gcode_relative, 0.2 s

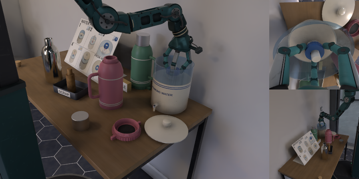R 500 -280 185, -9 9 -99, -71 69 13, 55, tips 0 -34 153, 32 18 153, -32 18 153. Base. Camera -331 -646 571, 72 49 -48, 58 -81 4

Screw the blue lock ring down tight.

G91 G1 X-0.4 Y-0.1 Z0.3 A0.0 B-0.1 C-12.3 S37.9
M100 (thumb) 0.0 16.7 -7.9
M100 (index) -21.3 -12.1 -11.2
M100 (middle) 19.6 -11.4 -10.3
